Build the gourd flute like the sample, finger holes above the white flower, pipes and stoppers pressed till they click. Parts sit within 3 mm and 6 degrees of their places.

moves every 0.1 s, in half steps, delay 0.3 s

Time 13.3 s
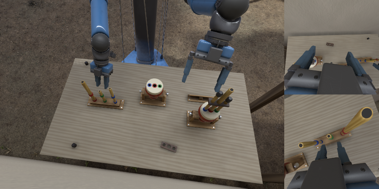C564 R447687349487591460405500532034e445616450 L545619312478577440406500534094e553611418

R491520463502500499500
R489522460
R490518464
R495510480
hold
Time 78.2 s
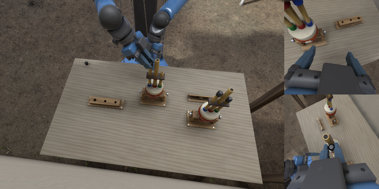C564 R508641349557579477462500407019e453622434 L501682378467578447417502555094e566624473

R500522500
R502526499
R501530497
R501536497
R501540497
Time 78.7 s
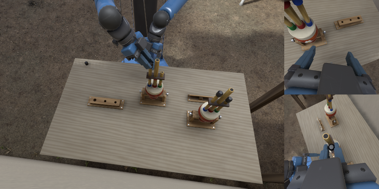C564 R508641349558578476462500407019e452622435 L501682378467578447417502555094e566624473

R501502494500500500500
hold
hold
hold
hold
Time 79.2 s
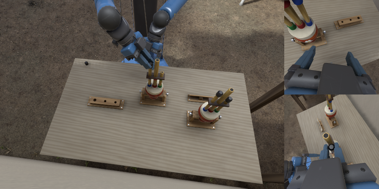C564 R508642349560576475462499407019e452623435 L501682378467578447417502555094e566624473

hold
R501498494
R500494496
R501492497
R501492497
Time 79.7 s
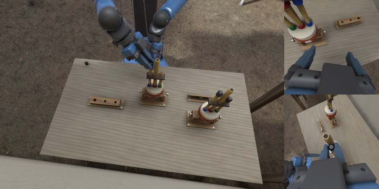C564 R508642349559577476463500407019e452623435 L501682378467578447417502555094e566624473

hold
hold
R500500500500500500500
hold
hold
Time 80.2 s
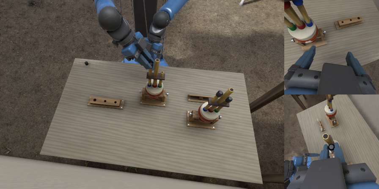C564 R508642349559577476463500407019e452623435 L501682378467578447417502555094e566624473

hold
R500498500500500500512
R501498497
R500494496 L500500500
hold
R500498500
hold
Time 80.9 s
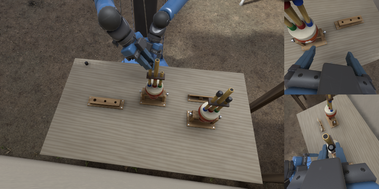C564 R508641348559577476463500407031e452623435 L501682378467578448417502555094e566624473

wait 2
R481486507
R461476517500504500512
R451490523501516502500
R446510527504528502500
R448524525504534502500
